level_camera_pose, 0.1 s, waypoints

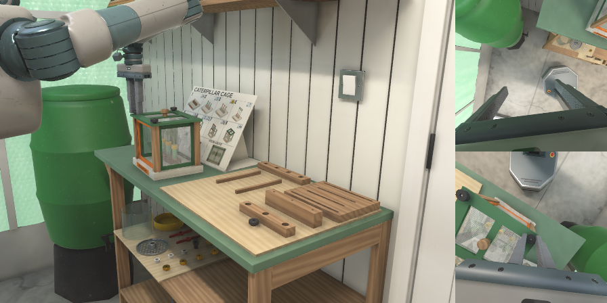R -337 245 1466, -1 100 0, -83 -1 56, 24. L -773 118 1493, 0 100 0, 86 0 -52, 128. Base. Camera 456, 0 26 96, 100 0 0
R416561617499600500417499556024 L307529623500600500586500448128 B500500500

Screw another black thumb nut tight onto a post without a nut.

R416561617500600500485500599000
